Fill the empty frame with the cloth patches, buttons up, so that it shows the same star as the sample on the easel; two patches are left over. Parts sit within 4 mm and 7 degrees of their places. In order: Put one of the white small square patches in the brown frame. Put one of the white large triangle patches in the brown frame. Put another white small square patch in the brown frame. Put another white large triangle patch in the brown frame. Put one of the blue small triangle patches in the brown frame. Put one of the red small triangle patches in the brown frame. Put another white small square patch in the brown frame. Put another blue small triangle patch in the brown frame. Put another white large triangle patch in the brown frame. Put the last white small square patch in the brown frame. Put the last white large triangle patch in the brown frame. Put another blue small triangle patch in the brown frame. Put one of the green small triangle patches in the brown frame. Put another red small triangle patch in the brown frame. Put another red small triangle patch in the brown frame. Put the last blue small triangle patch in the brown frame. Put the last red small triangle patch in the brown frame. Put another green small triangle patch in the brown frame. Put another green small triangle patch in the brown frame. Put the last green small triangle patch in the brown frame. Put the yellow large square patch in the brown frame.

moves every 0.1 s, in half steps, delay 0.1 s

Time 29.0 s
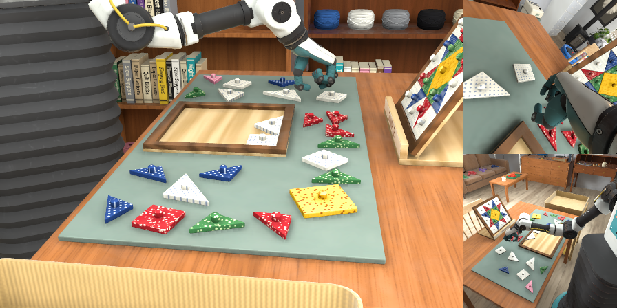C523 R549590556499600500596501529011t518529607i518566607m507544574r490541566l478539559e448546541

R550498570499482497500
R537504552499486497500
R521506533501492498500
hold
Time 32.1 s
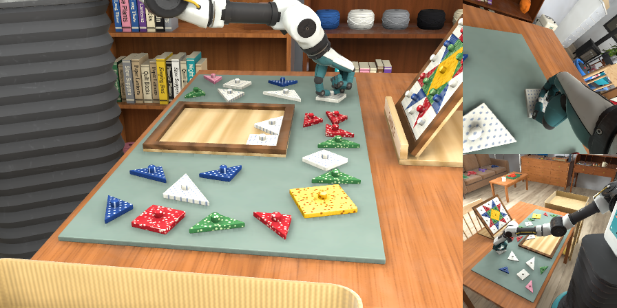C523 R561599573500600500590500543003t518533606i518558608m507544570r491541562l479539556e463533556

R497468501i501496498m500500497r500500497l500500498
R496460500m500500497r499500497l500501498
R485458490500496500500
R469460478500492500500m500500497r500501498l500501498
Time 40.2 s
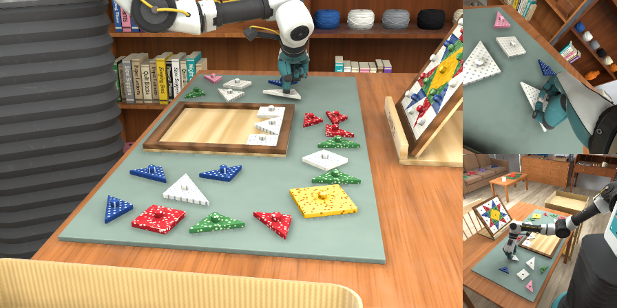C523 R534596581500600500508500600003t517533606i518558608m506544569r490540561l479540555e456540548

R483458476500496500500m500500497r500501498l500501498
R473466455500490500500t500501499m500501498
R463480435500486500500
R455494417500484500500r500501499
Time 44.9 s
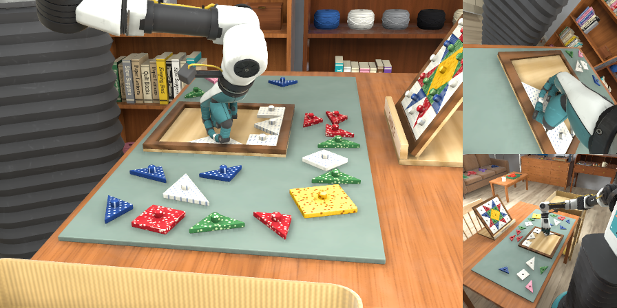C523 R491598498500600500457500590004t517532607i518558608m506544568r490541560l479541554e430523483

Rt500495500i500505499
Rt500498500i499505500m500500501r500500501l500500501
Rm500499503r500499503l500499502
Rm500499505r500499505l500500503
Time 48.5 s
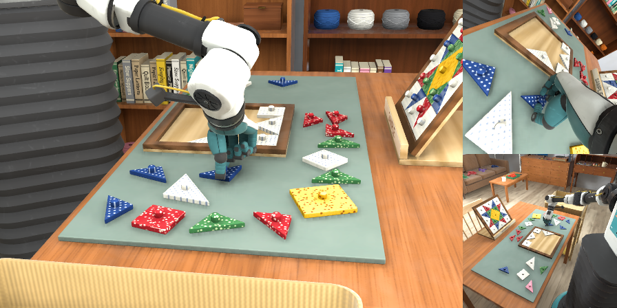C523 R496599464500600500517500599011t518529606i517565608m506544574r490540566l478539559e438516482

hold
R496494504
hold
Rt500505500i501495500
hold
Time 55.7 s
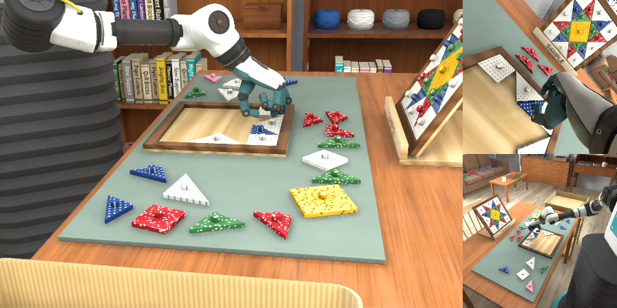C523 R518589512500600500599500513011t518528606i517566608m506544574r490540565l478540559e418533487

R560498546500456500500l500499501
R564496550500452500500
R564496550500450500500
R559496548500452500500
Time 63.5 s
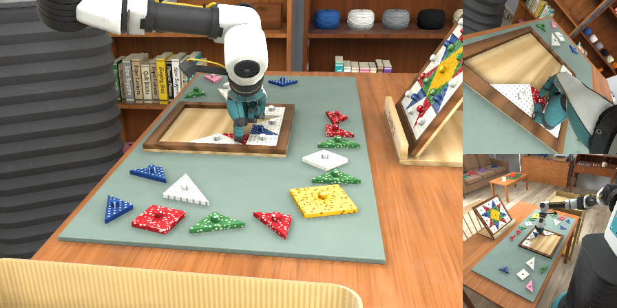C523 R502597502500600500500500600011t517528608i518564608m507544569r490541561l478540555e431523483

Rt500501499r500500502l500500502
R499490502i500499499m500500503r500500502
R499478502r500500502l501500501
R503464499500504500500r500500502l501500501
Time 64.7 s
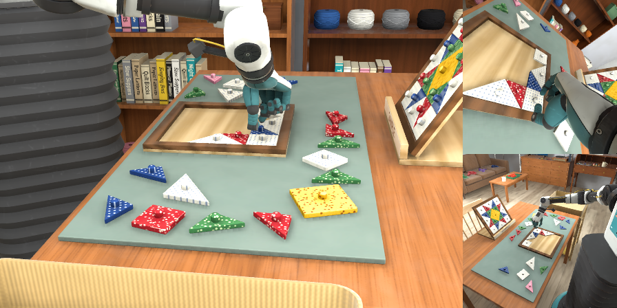C523 R515589493500600500547500588011t517528607i518565607m507543574r490540566l479539560e432515479

R550496467498556499500
R550498467498554499500
R552498468498556499500
R549496469499556497500
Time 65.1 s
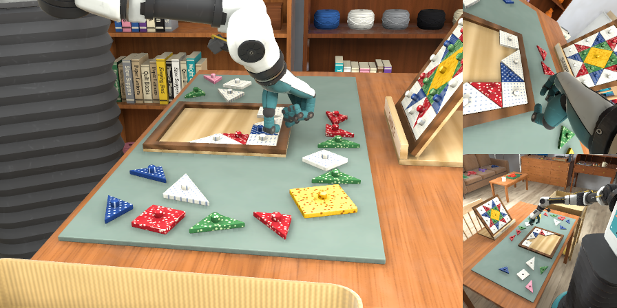C523 R525589486500600500575500567011t517528607i518565607m507543574r490540566l479539560e433518481

R549496469499556497500
R548496471498552499500
R544496475498548499500
R535500480498540499500
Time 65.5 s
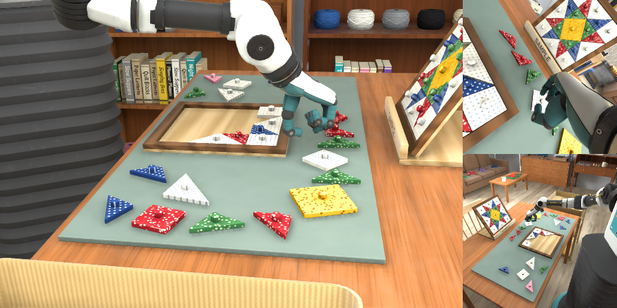C523 R537589479500600501596500529011t517528607i518565607m507543574r490540566l479539560e438524488

R526506484498532499500
R515506492498520499500
R505502498
hold
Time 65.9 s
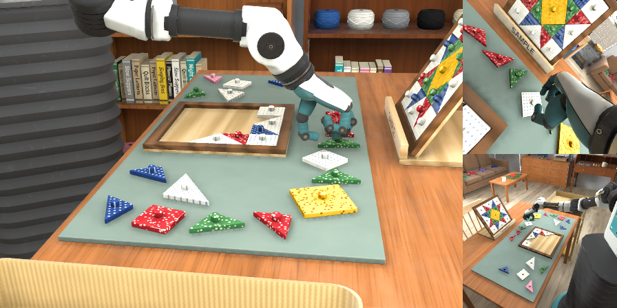C523 R542591476500600501599500510011t517528607i518565607m507543574r490540566l479539560e441527493

hold
hold
hold
R497520501
R497542501
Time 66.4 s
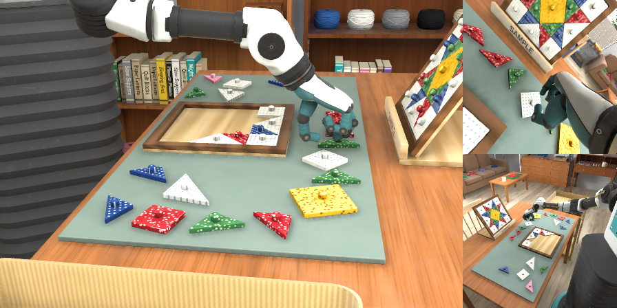C523 R542591475501600500600499510011t517528607i518565607m507543574r490540566l479539560e442528494

R498544504
R498524504
R496508503
R496500503499500502500
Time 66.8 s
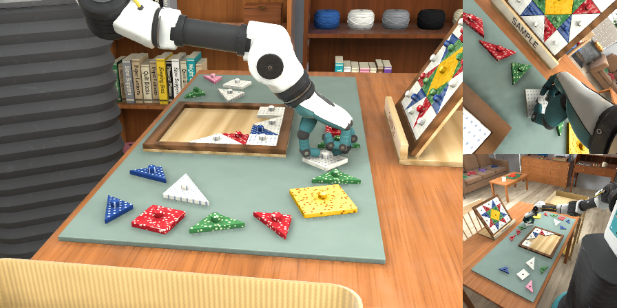C523 R542599476500600500600500510011t517528607i518565607m507543574r490540566l479539560e445530498

hold
hold
Rt500505500i500496501
hold
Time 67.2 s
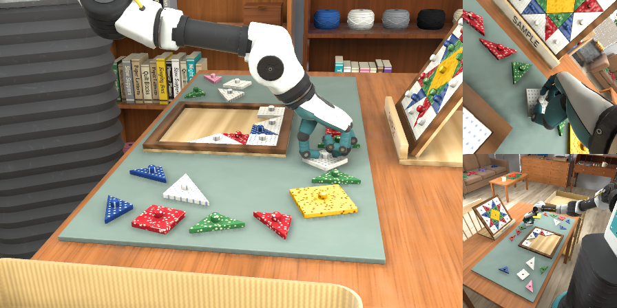C523 R542599476500600500600500510011t517528606i518565607m507543574r490540566l479539560e445530499

Ri500496501
Rt500498500i500495500
Ri501495500
Ri501495500
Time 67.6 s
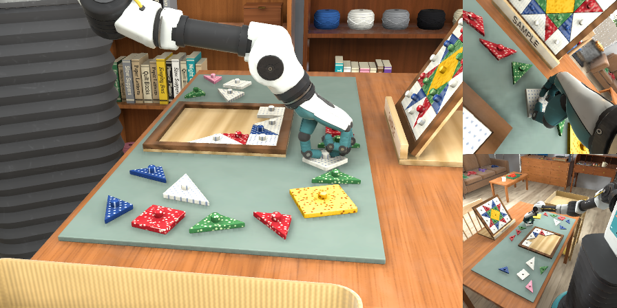C523 R542599476500600500600500510006t517531607i518559608m507543574r490540566l479539560e445529499

Ri500495500
Rt500502499i500499499
Rt500505498i500498498m500500497r500500497l500500497
hold
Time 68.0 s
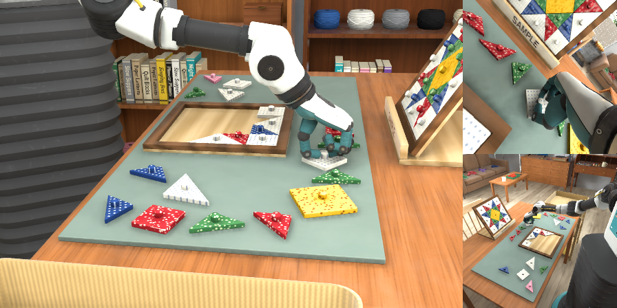C523 R542599476500600500600500510005t517530607i519556608m507543574r490540566l479539560e445530499

Ri501497499m500500497r500500497
R497488501m500500497r500500497l501500498
R497480501m500500497l501501498
R497468501i500495498m500500497r500500497l501501498
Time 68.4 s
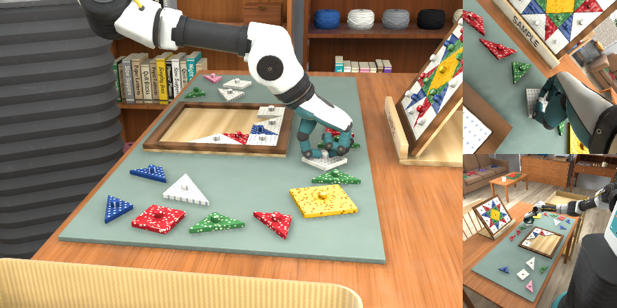C523 R542599476500600500600500510003t517533606i519558608m507543571r490540562l479539557e445529498

R496460504m500500497r500501497l500500498
R484456514500506500500
R469460527500512500500i501496498m500500497l500501498
R447474543500520500500
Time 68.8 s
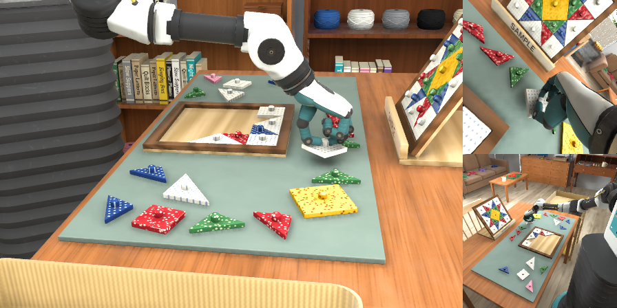C523 R540591477499600500600501507003t517533606i518557608m507544567r490541559l479540554e437528491

R431488557500526500500t500501499m500501498r500501499
R416496565500530500500
R410496562501532498500
R402498561503536499500
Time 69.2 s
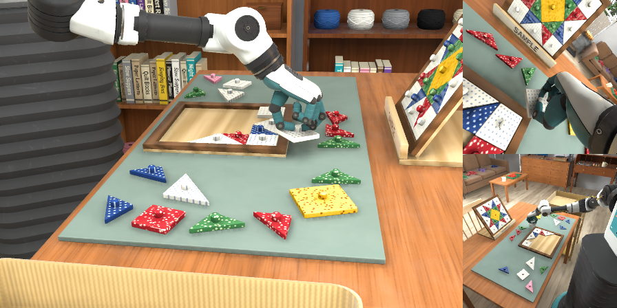C523 R526589488500600499599500489003t517533606i519558608m507544564r490542558l479541553e420525481

R395498557502538501500
R392498551502538501500
R391498544500538500500
R385500536499538502500
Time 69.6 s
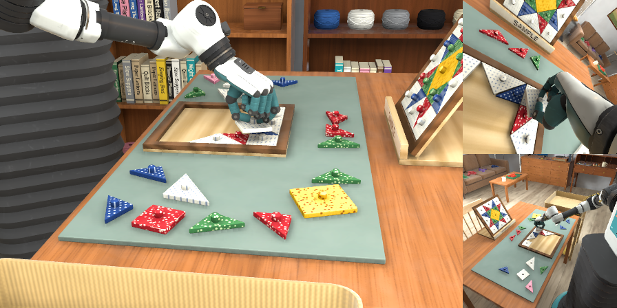C523 R504589499501600500593499463003t517533606i519557608m507544564r490542558l479541552e408520475

R384500531501538503500
R390500523501536503500i501495497r499501499
R401500515501532503500
R418502508499526502500
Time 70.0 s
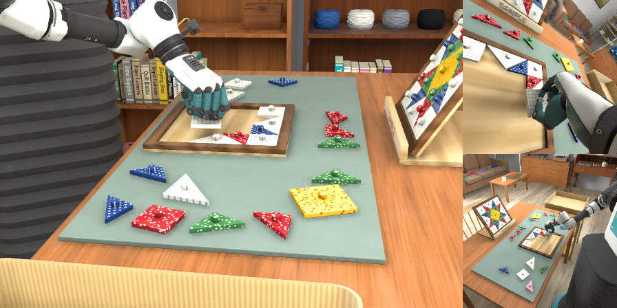C523 R481589505501600500580499440003t517533606i519557608m507544564r490542557l479541552e394520475

R439504505499518502500
R467506504499510502500
R487504503
hold
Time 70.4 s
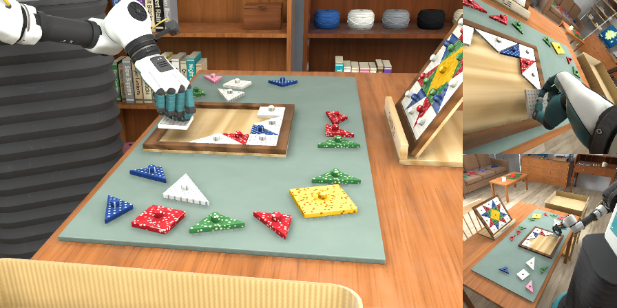C523 R470590505501600500573499432003t517533606i519557608m507544564r490542557l479541552e386523478

hold
hold
hold
R502500505
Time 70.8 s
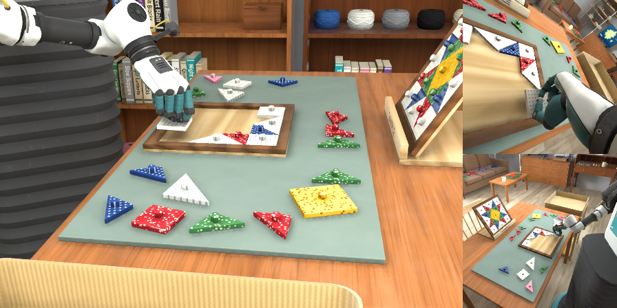C523 R470590505500600500573500432003t517533606i519557608m507544564r490542557l479541552e386523478

R504500506
hold
hold
R502516501
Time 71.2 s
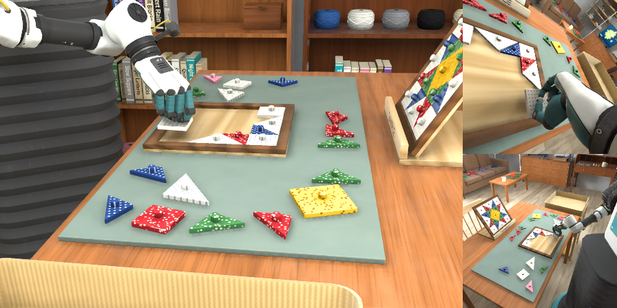C523 R470590506500600500573500432003t517533606i519557608m507544564r490542557l479541552e386524480

R502532501
R501534503
R501522503500500500500
R499514502
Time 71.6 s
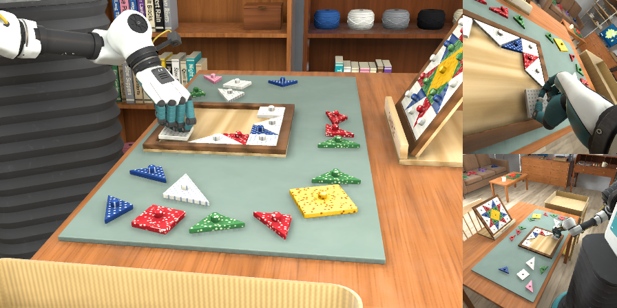C523 R470596506500600500573500432003t517533606i519557608m507544564r490542557l479541552e382531486

R500506500
R497500496
R495500493
R495500493
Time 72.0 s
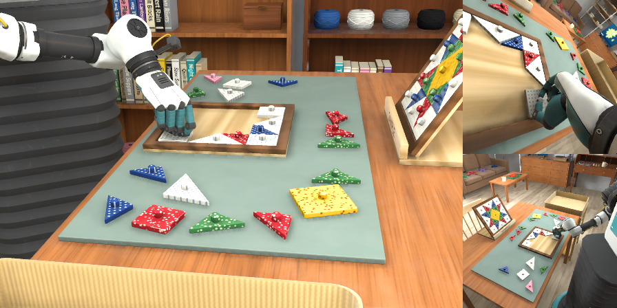C523 R470598505500600500573500432003t517533606i519557608m507544564r490542557l479541552e381530485

R496500494
R497500496
hold
hold
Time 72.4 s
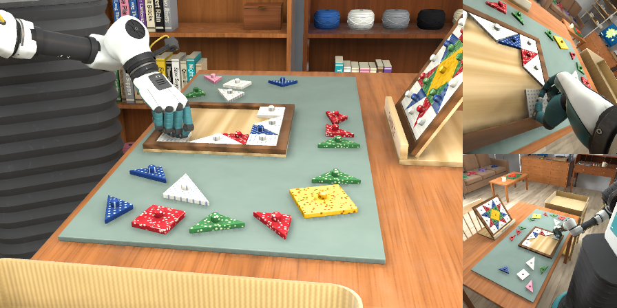C523 R469598504500600500573500432004t518532606i519557607m507544564r490542557l479541552e382528484

Rt500501500i500497499
Ri500499500
Rt500499500i500501500
Rt500496500i500503500
Rt500494500i500505500
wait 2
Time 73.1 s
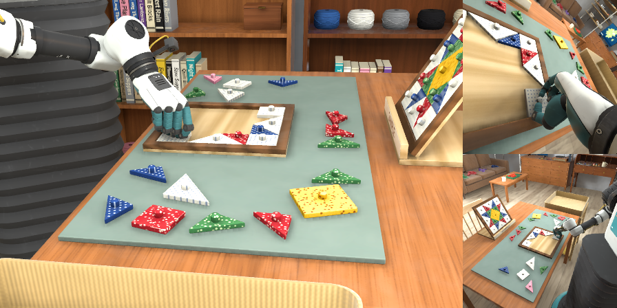C523 R469598503500600500573500432009t518528606i519560607m507544564r490542557l479541552e382528483

Rt499498500i499503500
R501496503
R501486503
R505472503500502500500t500501500i500502500m500500502r500499501l500499501
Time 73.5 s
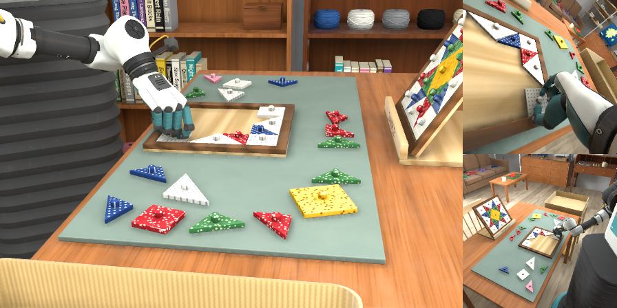C523 R469597503500600500573500432013t517526606i518564607m507544564r490542557l479541552e382527482

R526460497500510500500t501503500m500499505r500500502l500500503
R547456490500518500500m500500506r500498506
R561460486500524500500t500502500i499500501m499500506l500500503
R558470487500524500500m499500505r500500504
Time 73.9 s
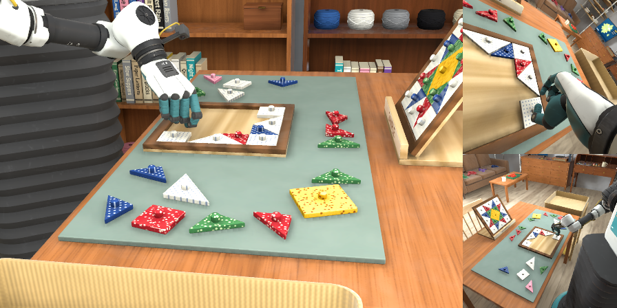C523 R477589501500600501565500424011t518529606i518565607m507544570r490540562l478541555e394522477

R535482493499514502500r500500502l501498504
R513492500m500500502r500500502
Rr500500502
Rm500500501r500500502
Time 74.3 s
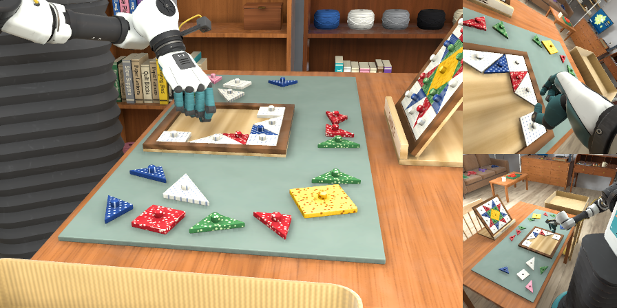C523 R481587500500600500560501420011t517529606i517565608m506544573r490540565l479539559e399524477

B499501499
B495505495
B486514486
B477524476
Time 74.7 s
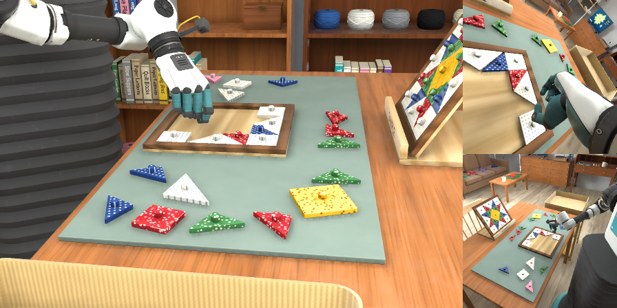C523 R478588499499600500559501419010t517529606i517565608m506543574r490540566l479539559e393524479

R490492506499502497500 B469532468
B465536464
B465536464
B468533467
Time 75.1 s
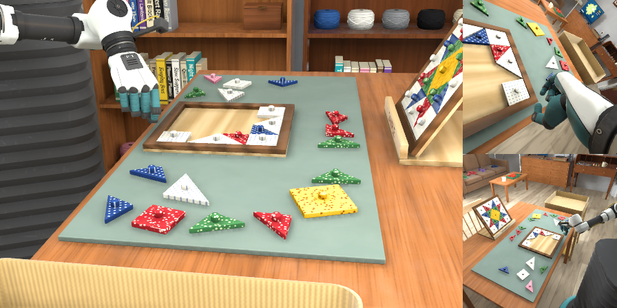C523 R449587500500600500550500413010t517529606i517565608m506543574r490540566l479539559e364525488

B475526474
B484517482
B493508492
hold
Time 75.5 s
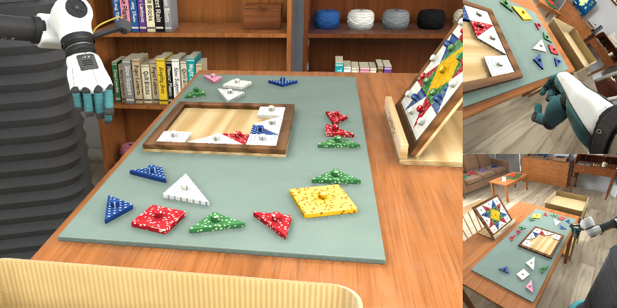C523 R435587501500600500545500411010t517529606i517565608m506543574r490540566l479539559e350525494

hold
hold
hold
hold
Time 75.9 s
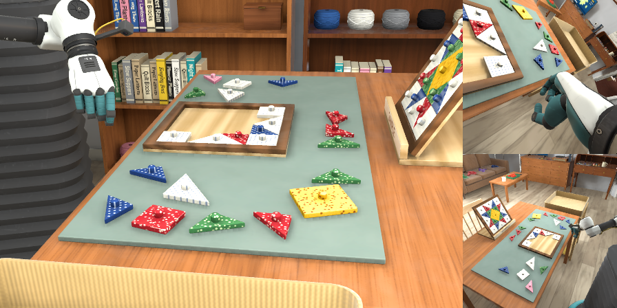C523 R436588501500600500545500411010t517529606i517565608m506543574r490540566l479539559e350525494

hold
hold
hold
hold
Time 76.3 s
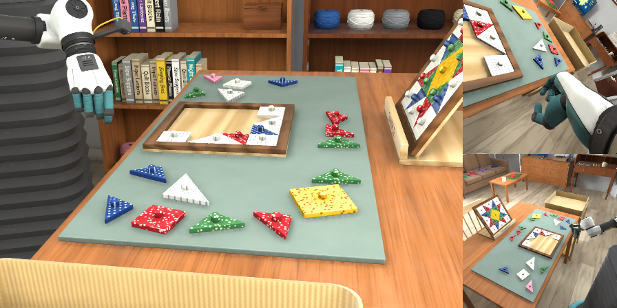C523 R435587501500600500545500411010t517529606i517565608m506543574r490540566l479539559e350525494

R504498502
R518498496500496500500
R535500488500490500500
R556502477500482500500
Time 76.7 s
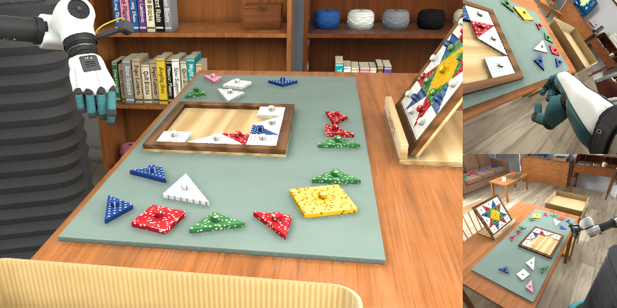C523 R438588500500600500547500412010t517529606i517565608m506543574r490540566l479539559e350525494

R570504463500476500500
R578504447500472500500
R577504436498470499500
R567502424498468499500
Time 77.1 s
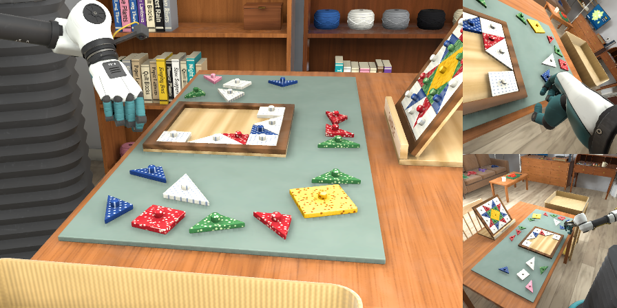C523 R452589491499600500562501421010t517529606i517565608m506543574r490540566l479539559e358523491

R556500416501468498500
R541498413501470498500
R526498417498474499500
R514502433498480499500
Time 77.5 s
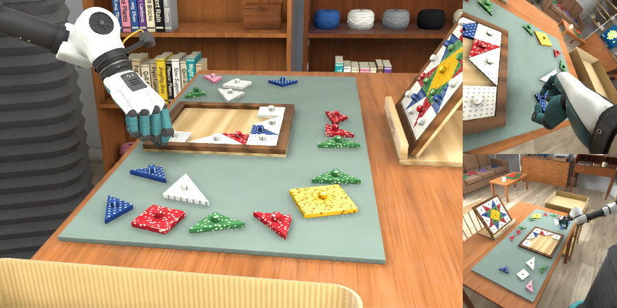C523 R463590472499600500579501438010t517529606i517565608m506543574r490540566l479539559e368512484

R507506450499486497500
R504504475
hold
R499496502
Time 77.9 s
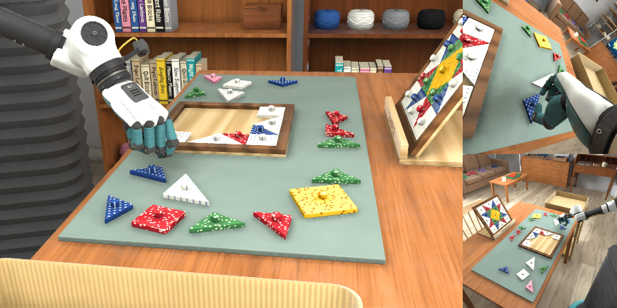C523 R464591465500600500582500443010t517529606i517565608m506543574r490540566l479539559e368511484

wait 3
R497496501
R496496500
hold
hold
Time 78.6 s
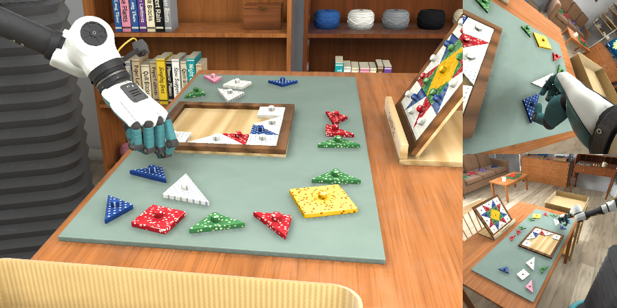C523 R464591465501600500582500443010t517529606i517565608m506543574r490540566l479539559e368511484

hold
R499516502
R498536504499498502500
R497540505
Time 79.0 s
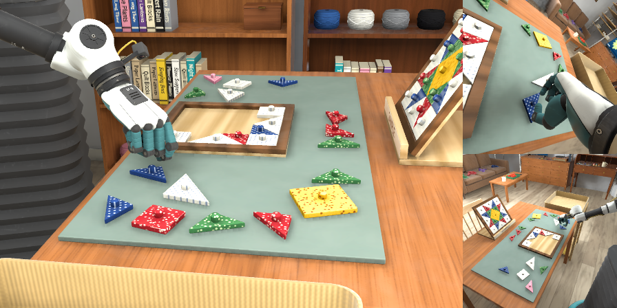C523 R464595465500600500582500443010t517529606i517565608m506543574r490540566l479539559e368517487

R500526504
hold
R499502502
hold
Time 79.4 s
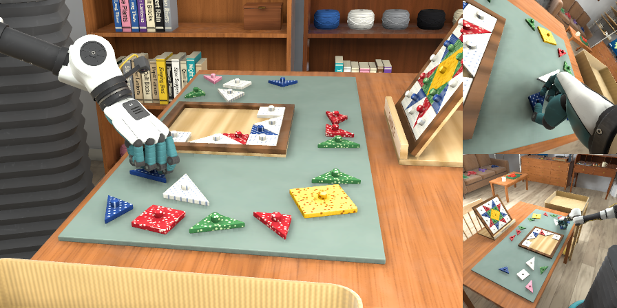C523 R464599465500600500583500444010t517529606i517565608m506543574r490540566l479539559e368523491

hold
Rt500505500i501495500
hold
Ri501495500
Rt500498500i500495500
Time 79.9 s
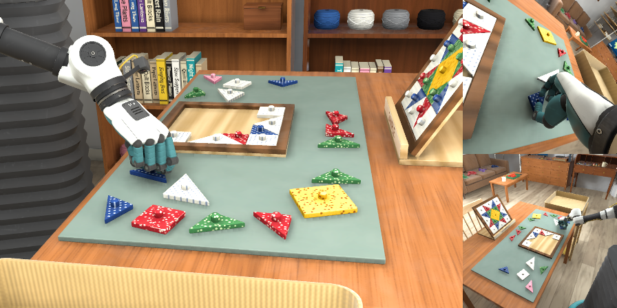C523 R464599465500600500583500444005t517533607i518561608m506543574r490540566l479539559e368523491

Ri500495500
Ri500497500
Rt500501499i500499499r500500499
Rt501504498i501498498m500500497r500500497l500500497
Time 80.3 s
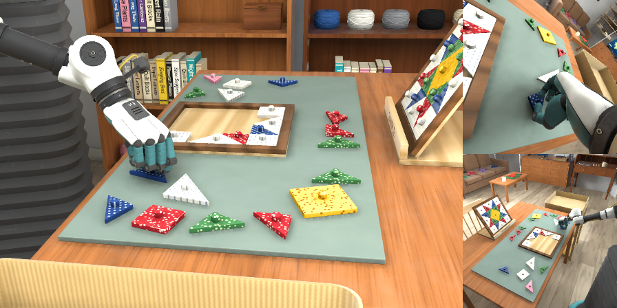C523 R464599465500600500583500444006t517530606i518558608m506543574r490540566l479539559e368523491

R498496504l501500497
R498488504t500504499i500497499m500500497r500500497
R499480502i500496499m500500497r500500497l501501498
R500468500m500500497l500500498
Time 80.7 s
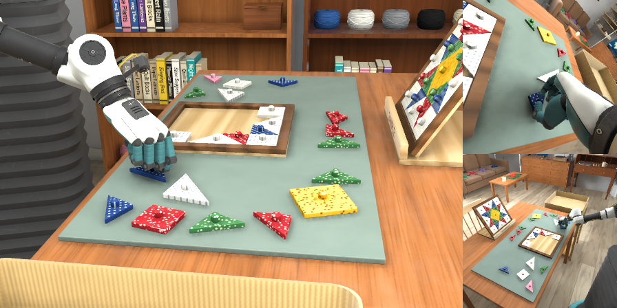C523 R464598465500600500583500444003t518533606i518558608m506544570r490540562l479539556e367521489

R502462505i501495498m500500497r500500497l500500498
R506456514500492500500m500500497r500500497l500500498
R512460526500480500500
R519472543500466500500m500500497r500501498l500501498
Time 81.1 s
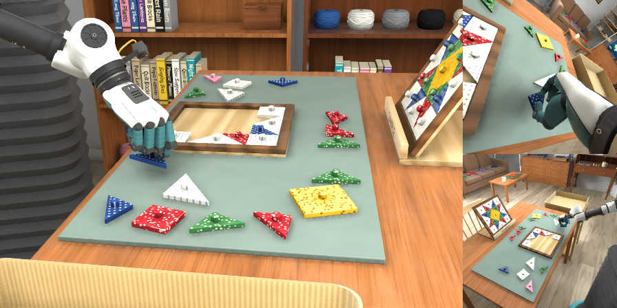C523 R465590467500600499586500449003t518533606i518558608m506544567r490540559l479540554e369510484

R525488557502456501500
R529496566502448501500
R534496575500442500500m500501499r500502499l500501499
R535496578500440500500
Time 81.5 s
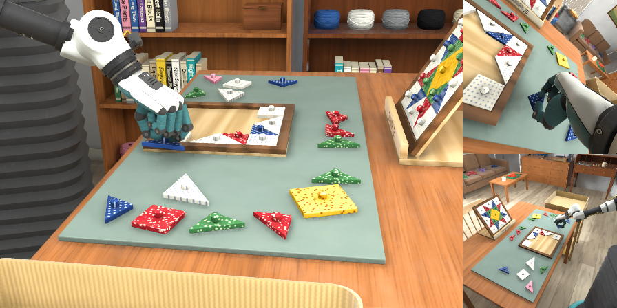C523 R471589480500600500598500482003t518533606i518558608m506544564r490541558l478541552e370514486

R537498577500440500500
R537498577500438500500
R536496576500438500500
R531496572500442500500
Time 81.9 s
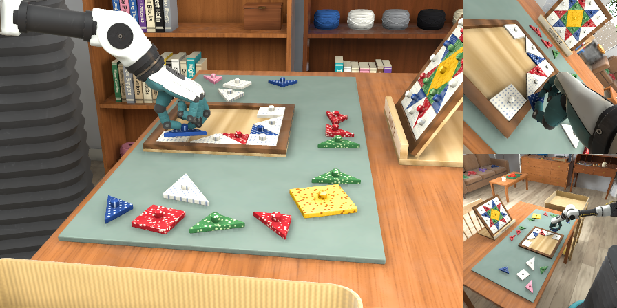C523 R478589495500600500597500525003t518533606i518558608m506545564r490543557l478541552e377524492

R528496564500450500500
R521500551500462500500
R515500537500472500500
R508500520500484500500
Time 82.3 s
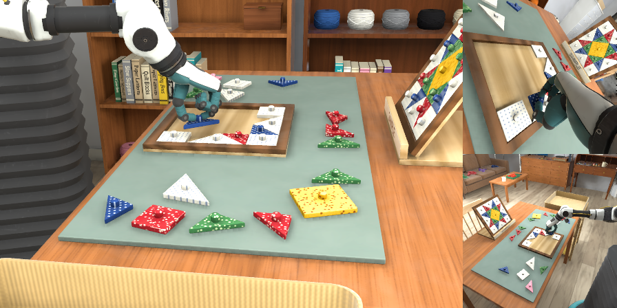C523 R483590506499600500586500552003t518533606i518558608m506545564r490543557l478541552e385531500

hold
hold
hold
hold
R497514501
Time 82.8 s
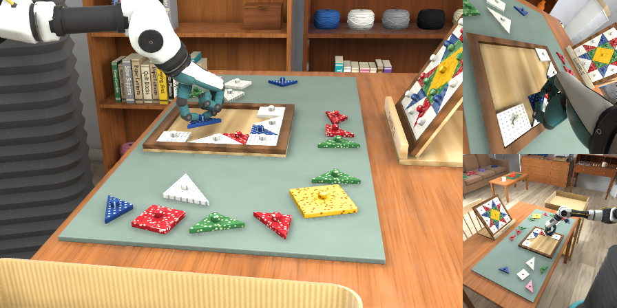C523 R484590507499600500584500554003t518533606i518558608m506545564r490543557l478541552e386531501

R496532500500502500500
R496534500
R498520499
R497510501
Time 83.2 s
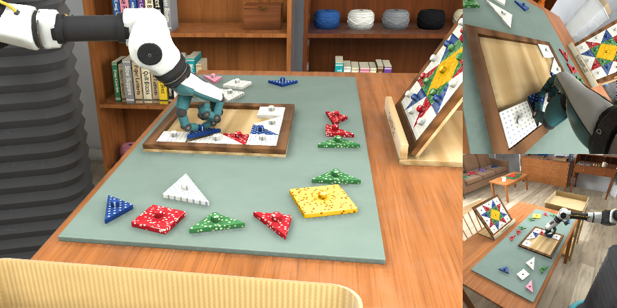C523 R483596506499600500585500553003t518533606i518558608m506545564r490543557l478541552e386534504

R496504498498500499500
R496500496
R493498492
R493498492
